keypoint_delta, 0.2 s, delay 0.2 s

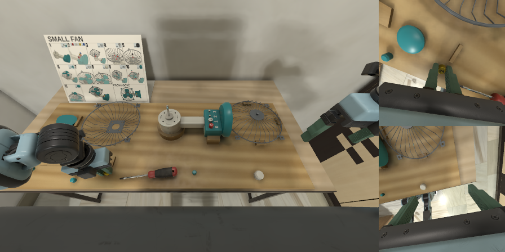R 351 288 171, 0 100 1, 100 0 -3, 110. L -297 485 146, 0 100 -1, 97 0 26, 16. Base. Head 0 55. Camera 513, 0 82 58, 100 0 0

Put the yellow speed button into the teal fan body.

L499490500484500496516500504 B500500500
